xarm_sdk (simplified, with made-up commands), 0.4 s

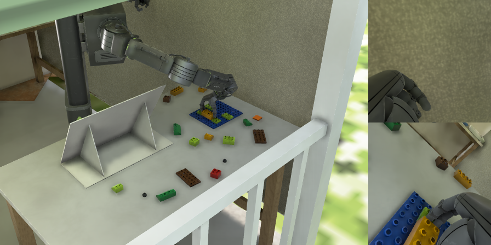R 462 -210 31, 1 -1 -100, -48 88 -1, 58, tips 13 3 105, 20 73 105, 5 73 105, -9 35 47, -18 35 43. L 300 558 272, 31 15 -94, -85 -39 -34, 9, tips 14 -24 91, 14 -55 92, 5 -37 62, -8 -34 56, -18 -33 50. Base. Camera -37 -1831 1077, 19 82 -55, 97 -23 0
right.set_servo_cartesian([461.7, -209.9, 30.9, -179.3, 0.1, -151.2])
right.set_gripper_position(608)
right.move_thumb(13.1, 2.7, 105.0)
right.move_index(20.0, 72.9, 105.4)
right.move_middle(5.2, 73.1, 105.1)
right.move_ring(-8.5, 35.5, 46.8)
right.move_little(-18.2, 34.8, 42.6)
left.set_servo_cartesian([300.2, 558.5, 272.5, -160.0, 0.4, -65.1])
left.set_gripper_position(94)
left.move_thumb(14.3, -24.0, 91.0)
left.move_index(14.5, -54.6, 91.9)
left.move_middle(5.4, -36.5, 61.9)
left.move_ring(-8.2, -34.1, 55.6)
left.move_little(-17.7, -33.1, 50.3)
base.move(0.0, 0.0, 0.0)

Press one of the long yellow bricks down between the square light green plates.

right.set_servo_cartesian([461.7, -210.5, 25.1, -179.2, 0.1, -151.2])
right.set_gripper_position(451)
right.move_thumb(15.0, 36.1, 100.1)
right.move_index(18.9, 56.1, 103.6)
right.move_middle(4.9, 57.1, 102.2)
right.move_ring(-8.7, 35.7, 46.5)
right.move_little(-17.6, 34.0, 43.2)
left.set_servo_cartesian([300.0, 558.5, 272.6, -160.0, 0.4, -65.1])
left.set_gripper_position(89)
left.move_thumb(14.4, -24.1, 91.0)
left.move_index(14.8, -53.8, 91.6)
left.move_middle(5.4, -36.6, 61.4)
left.move_ring(-8.3, -34.2, 54.9)
left.move_little(-17.5, -33.2, 50.3)
